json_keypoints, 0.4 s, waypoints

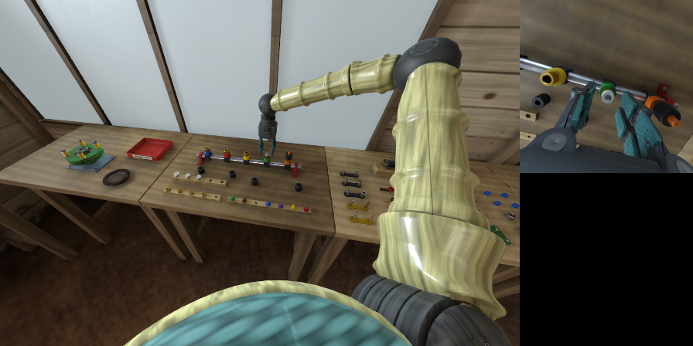R 803 -348 125, 0 1 -100, -54 -84 -1, 44. Head -22 43. Camera 127 -33 666, 67 -28 -69, -38 -93 0
{"arm": {"points": [802.5, -348.8, 245.1, 820.2, -321.2, 125.3, 785.5, -375.0, 124.8]}, "head": [-0.389, 0.755]}

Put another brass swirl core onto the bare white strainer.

{"arm": {"points": [772.6, -205.5, 259.1, 790.6, -177.8, 139.4, 755.9, -231.6, 138.8]}}
